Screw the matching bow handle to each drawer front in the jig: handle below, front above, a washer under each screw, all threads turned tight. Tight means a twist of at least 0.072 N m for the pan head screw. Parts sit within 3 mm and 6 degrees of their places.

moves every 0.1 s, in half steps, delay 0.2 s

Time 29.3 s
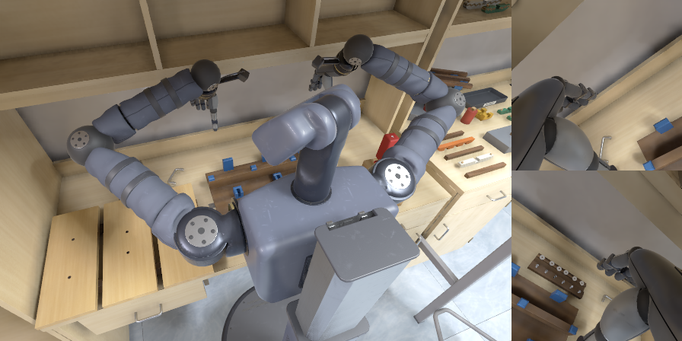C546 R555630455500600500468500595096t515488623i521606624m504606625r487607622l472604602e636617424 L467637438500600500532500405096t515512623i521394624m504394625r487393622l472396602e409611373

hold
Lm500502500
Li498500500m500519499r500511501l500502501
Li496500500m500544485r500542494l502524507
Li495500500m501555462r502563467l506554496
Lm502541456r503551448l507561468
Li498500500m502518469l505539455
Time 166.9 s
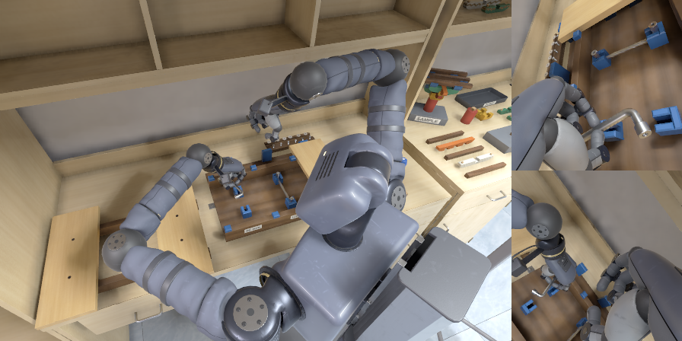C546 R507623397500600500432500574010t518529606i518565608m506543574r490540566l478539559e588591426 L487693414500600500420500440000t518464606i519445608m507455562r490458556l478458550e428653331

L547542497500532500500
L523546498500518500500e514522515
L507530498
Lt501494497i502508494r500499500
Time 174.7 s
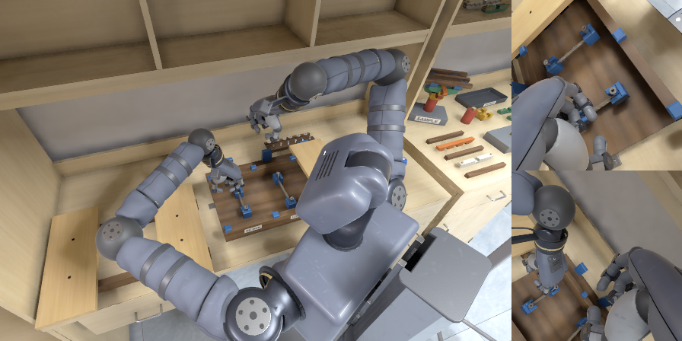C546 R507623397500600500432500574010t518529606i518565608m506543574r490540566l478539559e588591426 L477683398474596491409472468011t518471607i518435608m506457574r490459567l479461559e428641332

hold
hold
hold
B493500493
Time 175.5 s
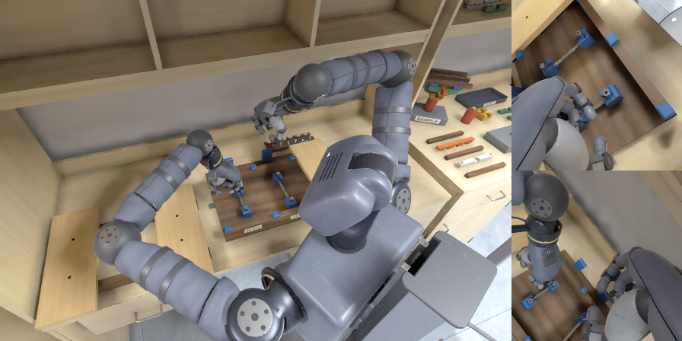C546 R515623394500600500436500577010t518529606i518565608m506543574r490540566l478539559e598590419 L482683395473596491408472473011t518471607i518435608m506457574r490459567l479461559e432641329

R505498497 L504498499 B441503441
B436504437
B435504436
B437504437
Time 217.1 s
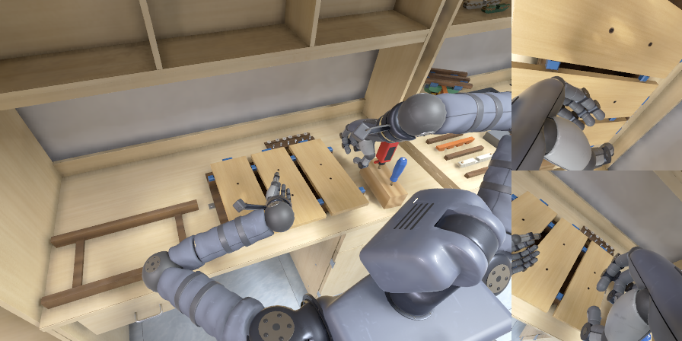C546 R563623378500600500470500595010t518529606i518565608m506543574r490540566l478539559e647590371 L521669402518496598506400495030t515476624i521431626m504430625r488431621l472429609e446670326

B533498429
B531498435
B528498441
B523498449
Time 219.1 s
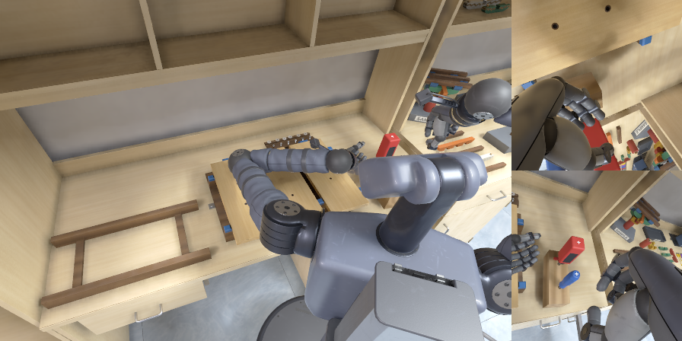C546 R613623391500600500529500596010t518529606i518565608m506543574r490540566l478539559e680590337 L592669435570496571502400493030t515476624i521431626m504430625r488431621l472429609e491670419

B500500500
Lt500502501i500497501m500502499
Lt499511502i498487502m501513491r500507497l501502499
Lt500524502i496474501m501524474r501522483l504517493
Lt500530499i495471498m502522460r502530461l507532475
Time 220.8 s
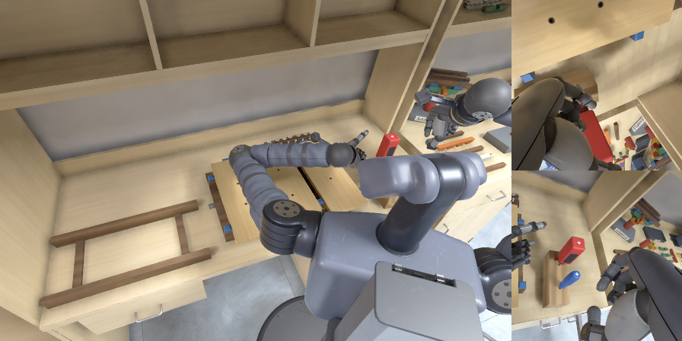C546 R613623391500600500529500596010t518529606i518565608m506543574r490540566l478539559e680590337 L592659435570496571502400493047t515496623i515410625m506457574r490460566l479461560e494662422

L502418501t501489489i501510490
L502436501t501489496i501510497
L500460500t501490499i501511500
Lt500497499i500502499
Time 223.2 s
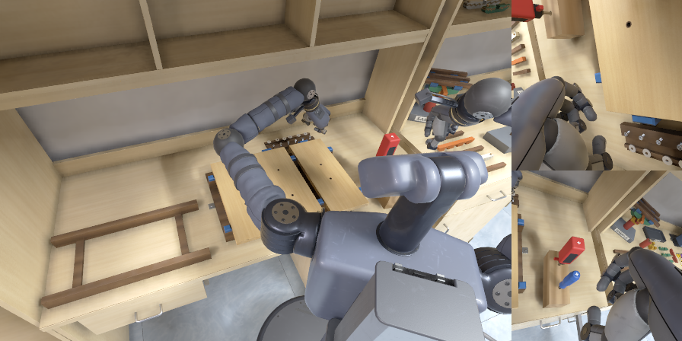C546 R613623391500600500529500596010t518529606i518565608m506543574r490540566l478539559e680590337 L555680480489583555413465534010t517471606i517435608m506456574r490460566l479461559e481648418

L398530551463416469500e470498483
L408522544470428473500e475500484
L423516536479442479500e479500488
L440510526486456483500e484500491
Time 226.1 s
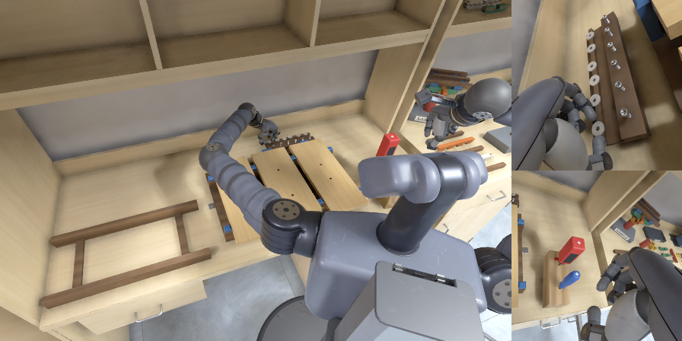C546 R613623391500600500529500596010t518529606i518565608m506543574r490540566l478539559e680590337 L518714496500600500417500444010t517471606i518435608m506456574r490460566l479461559e470657411

Lt500495500i500505500
hold
hold
Li500505500
Lt500502500i500501500
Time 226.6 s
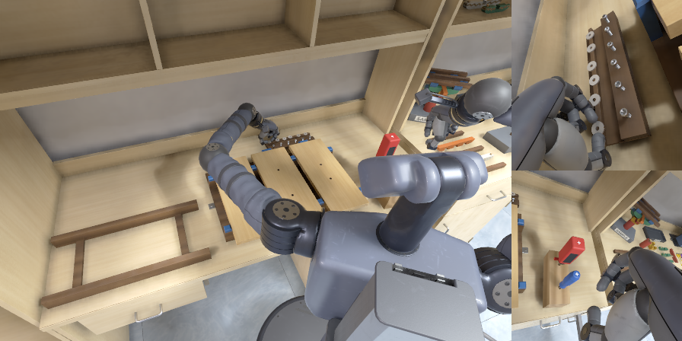C546 R613623391500600500529500596010t518529606i518565608m506543574r490540566l478539559e680590337 L518714496500600500417500444004t517467606i518439608m506457574r490460566l479461559e471657411

Lt501500498i501503498m500500498r500500498l500500499
Lt501498498m500500497r500500497l500500497
Lt501496499i501504499m500500497
Lt500497499m500500497r500500497l501500497
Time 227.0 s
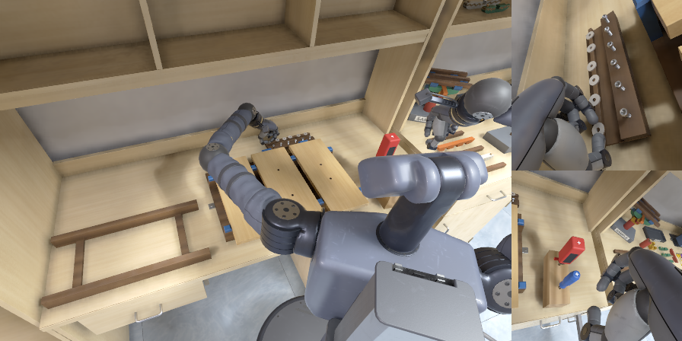C546 R613623391500600500529500596010t518529606i518565608m506543574r490540566l478539559e680590337 L518714496499600500417500444005t518468606i518440607m506456573r490460565l479461559e471657411

Lm500500497r500500497
Li500504498m500500497l501499498
L500500500m500500497r500500497l500500498
L500490500
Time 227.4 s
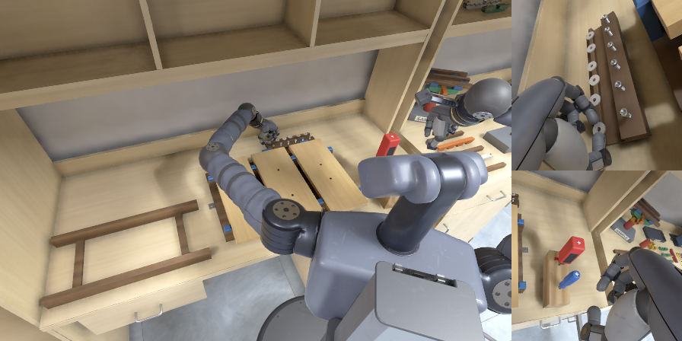C546 R613623391500600500529500596010t518529606i518565608m506543574r490540566l478539559e680590337 L518714496500600500417500444004t518468606i519440608m506456569r490460561l479461555e471657411

L500476500t500497498m500500497r500499498l500499498
L500462500
L498456493
L491444474500504500500m500499499r500499499
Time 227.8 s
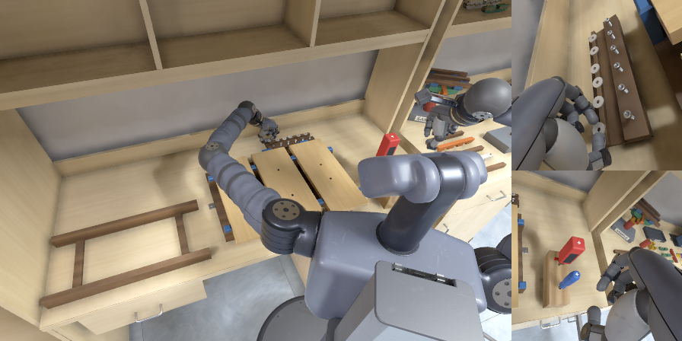C546 R613623391500600500529500596010t518529606i518565608m506543574r490540566l478539559e680590337 L518710496499600500417500444004t518467606i518440608m506456565r490459559l479459553e470655411

L480440453498510499500
L467442426498516499500e440474449
L460452403500520500500e430478432
L456458393500522500500e429486421
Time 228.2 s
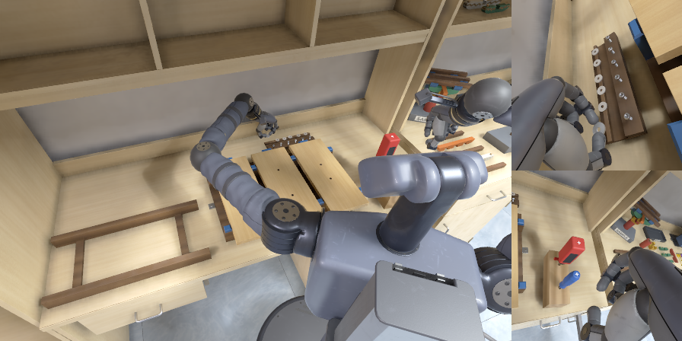C546 R613623391500600500529500596010t518529606i518565608m506543574r490540566l478539559e680590337 L515700489500600500415499448004t518467606i518440608m506456564r490459558l479459552e465652407

L455462391498522499500
L455468391498522499500
L455474389498524499500
L454482387498524499500
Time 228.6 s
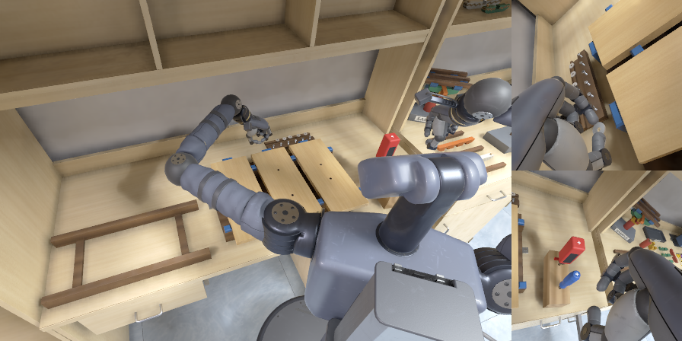C546 R613623391500600500529500596010t518529606i518565608m506543574r490540566l478539559e680590337 L505691467499600500408499461004t518467606i518440608m506455564r490458558l479459552e451648391

L454488387498524499500
L454494387498524499500
L455498389498524499500e472500404
L457502398496522499500e480502411
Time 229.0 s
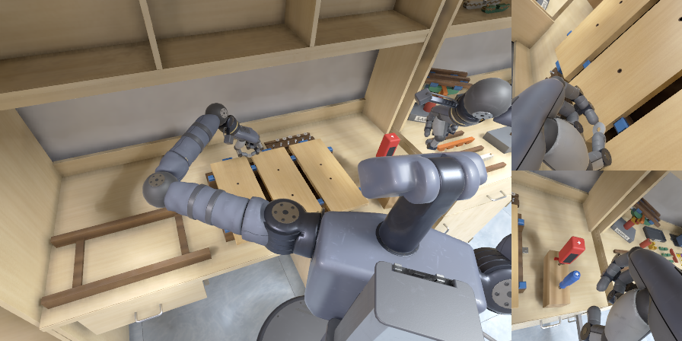C546 R613623391500600500529500596010t518529606i518565608m506543574r490540566l478539559e680590337 L496687443499600501403499478004t518467606i518440608m506455564r490458558l479459552e441648372

L464508415496518499500e486504425
L478526448498512499500
L490538476
L496528493498502499500
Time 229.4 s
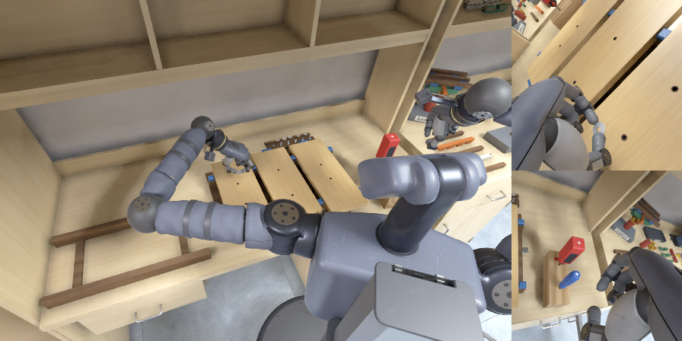C546 R613623391500600500529500596010t518529606i518565608m506543574r490540566l478539559e680590337 L487689422500600500400500492004t518467606i518440608m506455564r490458558l479459552e436648351

hold
L500500500
hold
L502502501
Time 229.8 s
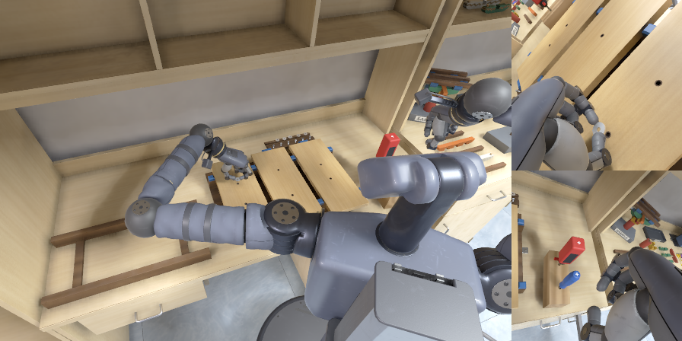C546 R613623391500600500529500596010t518529606i518565608m506543574r490540566l478539559e680590337 L487693421500600500400500493004t518467606i518440608m506455564r490458558l479459552e436647350

L501512502
L501522504
L499524504
L499520502502502501500
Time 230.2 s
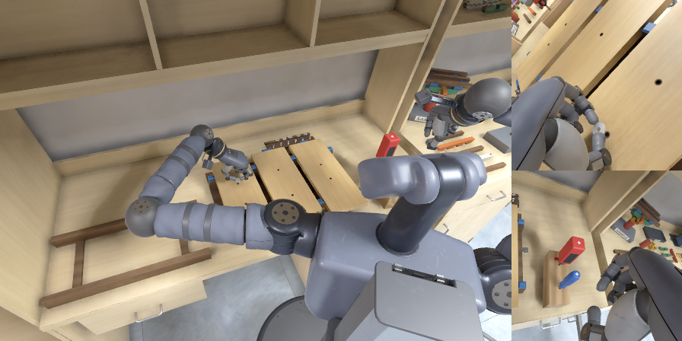C546 R613623391500600500529500596010t518529606i518565608m506543574r490540566l478539559e680590337 L487695422500600500400500493004t518467606i518440608m506455564r490458558l479459552e436647350

L500516500t499497499i501505498r499499499
L500512500500500500500t499498499i501504498r500499499
L500506500t500499500i500501500r501500500
Lt501501500i500499500r500501500
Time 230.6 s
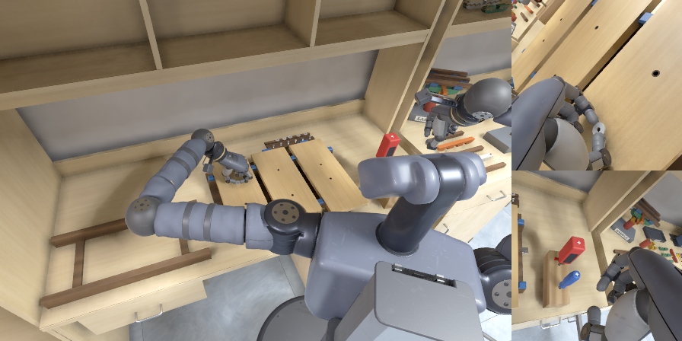C546 R613623391500600500529500596010t518529606i518565608m506543574r490540566l478539559e680590337 L487699422500600500400500494004t518467607i518440608m506455564r490458558l479459552e436647351

Lt501503500i500497500
Lt500504500i499496500
L500500500i499494500m500501504r500500503l500501502
Lt499502500m500501507r500500504
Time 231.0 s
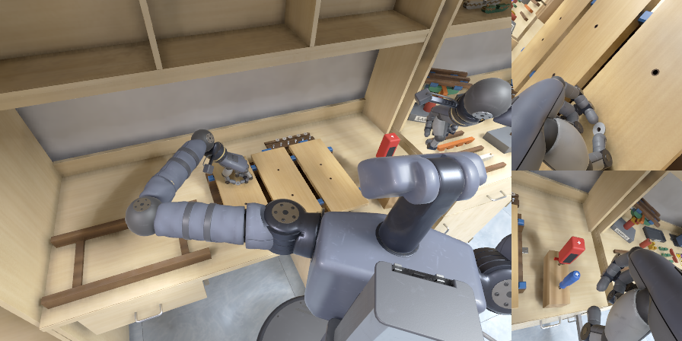C546 R613623391500600500529500596010t518529606i518565608m506543574r490540566l478539559e680590337 L487699422500600500400500494007t518469607i518439608m506455564r490459558l479459552e436647351

Lm500501507r500501503l500501505
Lr500500502
Lr500500502l501501502
Lr500500502l501500501
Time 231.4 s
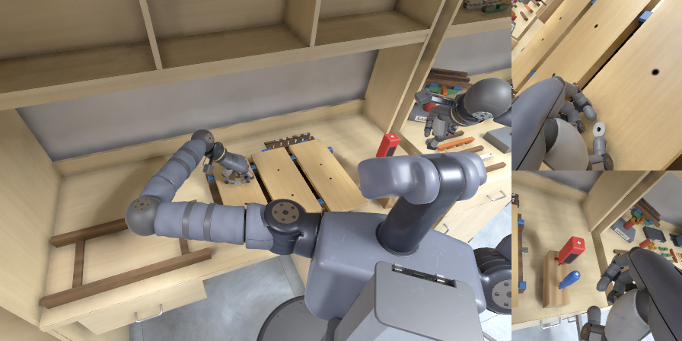C546 R613623391500600500529500596010t518529606i518565608m506543574r490540566l478539559e680590337 L487699422500600500400500494012t517472607i517434608m506457571r490459561l478460556e436647351

Lr500500502
Ll500500501
L500496500r500500501
L500482500
L505466506500498500500t500499499i500501499m500500502r500500502l500500501
L515458527500494500500t500499500i500501500
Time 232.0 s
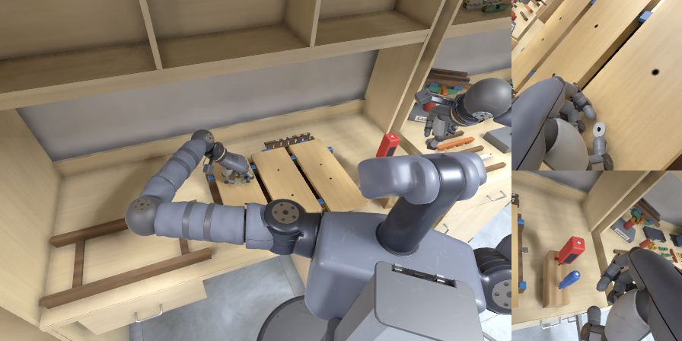C546 R613623391500600500529500596010t518529606i518565608m506543574r490540566l478539559e680590337 L487699422500600500400500494012t517472607i517434608m506457572r490459564l479461558e436647351

L528462554500490500500i500501500
L543478581500484500500
L552494601500480500500
L557500606500480500500
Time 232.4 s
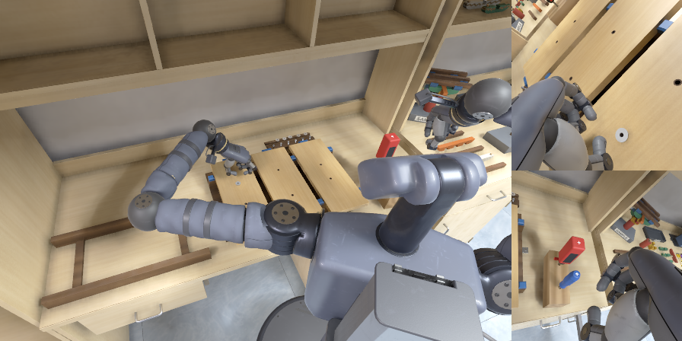C546 R613623391500600500529500596010t518529606i518565608m506543574r490540566l478539559e680590337 L490691428500600500401500490011t517471606i517434608m506457574r490459566l479461559e437647356

L557500606502478501500
L557500606502478501500
L556502608502478501500e546500593
L556506608502478501500e553496588
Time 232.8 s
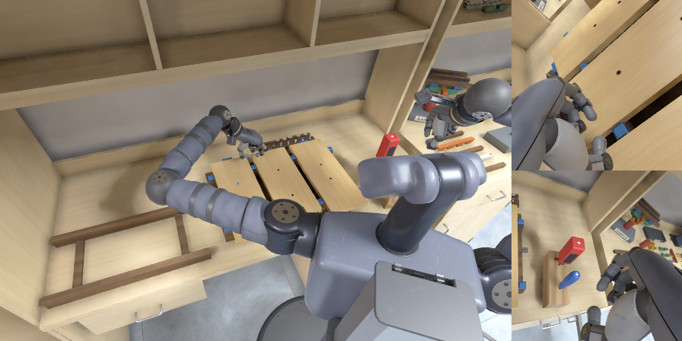C546 R613623391500600500529500596010t518529606i518565608m506543574r490540566l478539559e680590337 L501691450500600499403500475011t517471607i517434608m506457574r490459566l479461559e443648377

L557514606502478501500e559498584
L555526604502478501500e564504581
L551536602502480501500e570508575
L549546597502480501500
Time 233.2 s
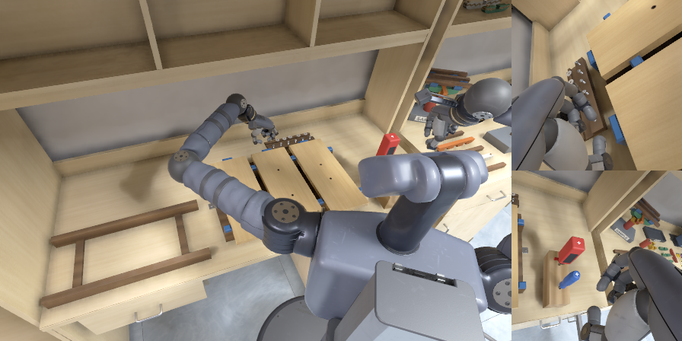C546 R613623391500600500529500596010t518529606i518565608m506543574r490540566l478539559e680590337 L513692472500600499408500460011t517471607i517434608m506457574r490459566l479461559e454648396

L545556588502482501500
L536556569502486501500
L523546548502490501500
L510526524
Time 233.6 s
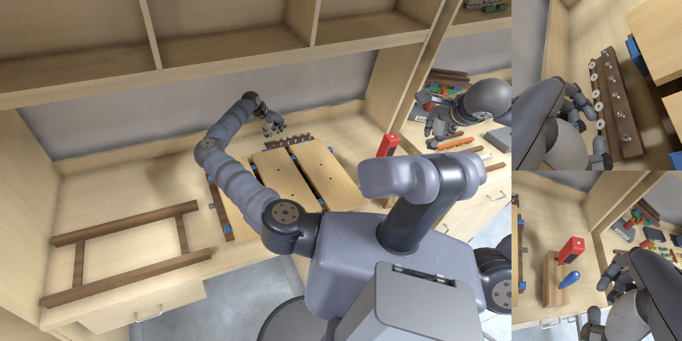C546 R613623391500600500529500596010t518529606i518565608m506543574r490540566l478539559e680590337 L524701492500600499415500448011t517471607i517434608m506457574r490459566l479461559e470651411

L502508507
hold
L500500500
hold
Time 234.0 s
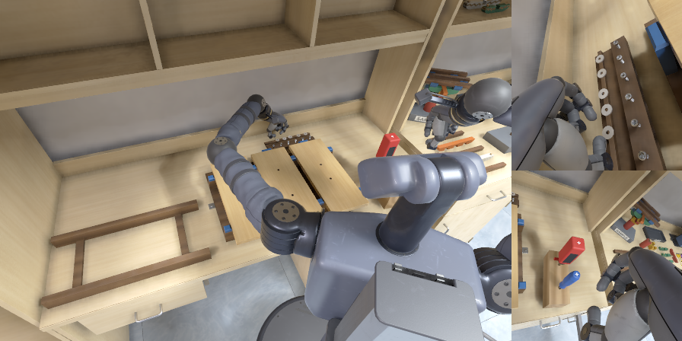C546 R613623391500600500529500596010t518529606i518565608m506543574r490540566l478539559e680590337 L527707499500600499417500444011t517471607i517434608m506457574r490459566l479461559e476654415

L500504500
L500514500
L500524500502500501500
L502526501
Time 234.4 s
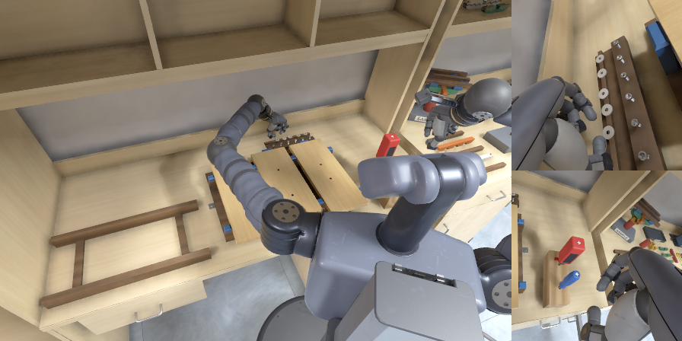C546 R613623391500600500529500596010t518529606i518565608m506543574r490540566l478539559e680590337 L527707499500600500417500444011t517471607i517434608m506457574r490459566l479461559e476654415

L500522500
L500518500
L500516500
hold
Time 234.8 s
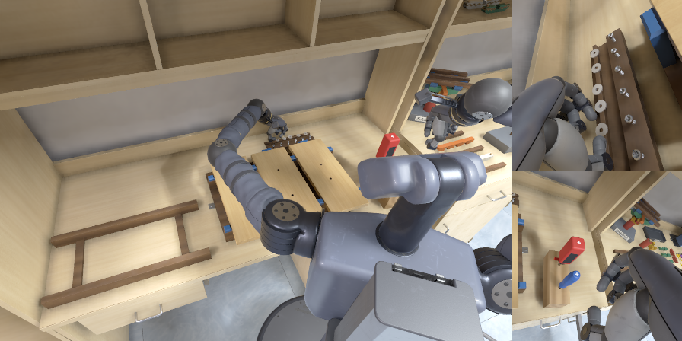C546 R613623391500600500529500596010t518529606i518565608m506543574r490540566l478539559e680590337 L527712499500600500417500444011t517471607i517434608m506457574r490459566l479461559e477656415

L500502500
Lt500496500i500505500
hold
Lt500496500
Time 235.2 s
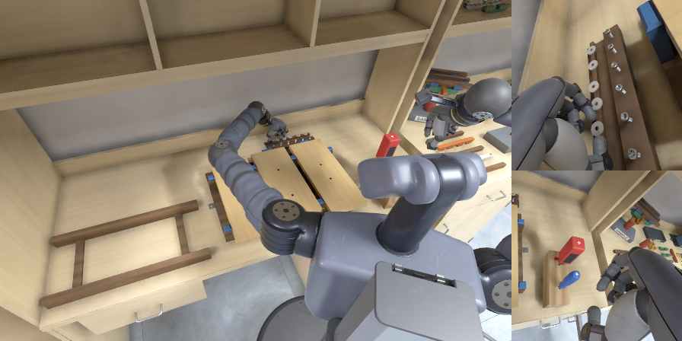C546 R613623391500600500529500596010t518529606i518565608m506543574r490540566l478539559e680590337 L527714499500600501417500444009t517471607i518436608m506457574r490459566l479461559e477657415

Li500505500
Lt500498500
Lt500502499i500501499
Lt501499498i501502498m500500499r500500499l500500499
